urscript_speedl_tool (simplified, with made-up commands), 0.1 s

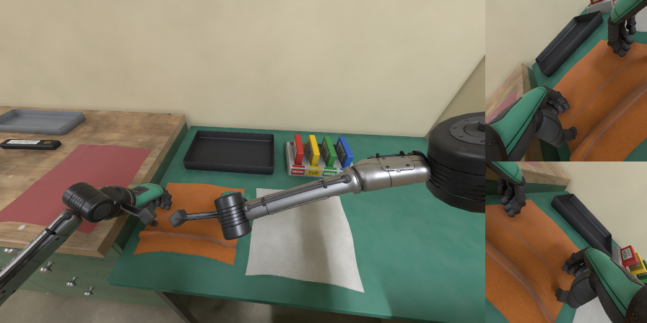R -39 488 293, 1 100 1, -7 -1 100, 38, tips 15 20 124, 21 73 125, 4 73 125, -13 74 121, -27 75 109. L -237 488 318, -1 100 2, -30 2 -96, 38, tips 15 -20 124, 21 -73 125, 4 -73 125, -13 -74 122, -27 -76 110. Base. Head 6 38. Camera 1353, -1 67 74, 100 1 0

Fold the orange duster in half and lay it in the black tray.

right: speedl(in_tool([-0.003, 0.013, 0.001, 0.00, 0.00, 0.00]), a=5)
right: rq_move(162)
right: set_thumb([0.000, 0.045, -0.011])
right: set_index([0.000, -0.017, -0.006])
right: set_middle([0.000, 0.000, 0.000])
right: set_ring([0.000, -0.030, 0.000])
right: set_little([0.000, -0.030, 0.000])
left: speedl(in_tool([-0.002, -0.013, 0.000, 0.00, 0.00, 0.00]), a=5)
left: rq_move(159)
left: set_thumb([-0.004, -0.032, -0.006])
left: set_index([0.000, 0.018, 0.001])
left: set_middle([0.000, 0.000, 0.000])
left: set_ring([0.000, 0.030, 0.000])
left: set_little([0.000, 0.030, 0.000])
set_base([0.000, 0.000, 0.00])
set_head([0.00, 0.00])
